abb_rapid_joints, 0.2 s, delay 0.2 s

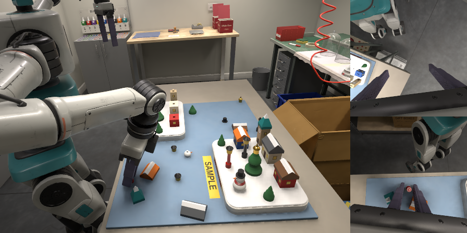R joints 89 115 -107 132 -85 87 -122, 157 -401 26, -24 22 -94, 68 73 0, 28. L joints 131 53 -105 113 -61 98 -121, 373 235 264, 0 0 -100, 0 100 0, 128. Torso joints 372. Base. Camera 42 -856 473, 45 74 -51, 83 -55 -6
T_ROB_R: MoveAbsJ [89.4,115.0,-106.7,131.7,-84.8,87.0,-121.5], vmax, fine, tool0;
T_ROB_R: g_MoveTo 27.7;
T_ROB_L: MoveAbsJ [131.0,53.5,-105.0,113.5,-60.9,97.6,-121.3], vmax, fine, tool0;
T_ROB_L: g_MoveTo 128.0;
Set_torso [371.6];
Set_base [0.0,0.0,0.0];

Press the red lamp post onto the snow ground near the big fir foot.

T_ROB_R: MoveAbsJ [89.5,115.1,-106.8,131.7,-84.9,86.8,-121.6], vmax, fine, tool0;
T_ROB_R: g_MoveTo 0.0;
Set_base [-0.1,0.0,0.0];
